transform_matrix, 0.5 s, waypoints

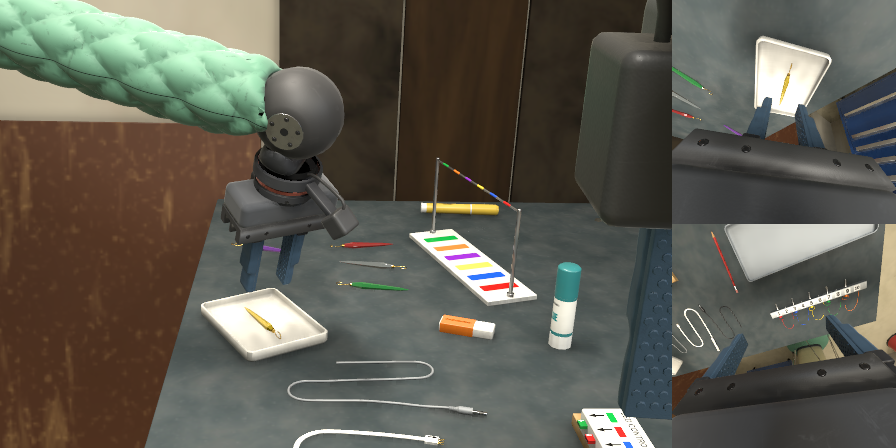R 670 115 320, 0 0 -100, 0 -100 0, 110. L 457 788 72, -19 27 -95, -82 -57 0, 34. Camera 581 -64 457, -5 93 -35, 100 7 2
right matrix: 1.000 -0.001 -0.002 0.670 -0.001 -1.000 -0.002 0.115 -0.002 0.002 -1.000 0.320; gripper: 0.110
left matrix: 0.543 -0.818 -0.190 0.457 -0.774 -0.575 0.265 0.788 -0.326 0.003 -0.945 0.072; gripper: 0.034

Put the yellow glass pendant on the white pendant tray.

right matrix: 1.000 -0.001 -0.001 0.671 -0.001 -1.000 -0.001 0.116 -0.001 0.001 -1.000 0.319
left matrix: 0.543 -0.818 -0.191 0.458 -0.774 -0.575 0.265 0.788 -0.327 0.004 -0.945 0.113; gripper: 0.067
